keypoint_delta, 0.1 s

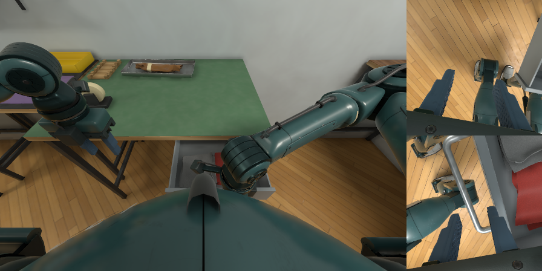R 69 416 124, 1 100 0, 10 0 100, 34. L -257 313 215, 0 100 0, 100 0 0, 51. Base. Head 0 50. Camera 1231, 0 77 64, 100 0 0

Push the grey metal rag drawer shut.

R484521492505500500494500500 L472497494503500500494499500 B500500500 E501500
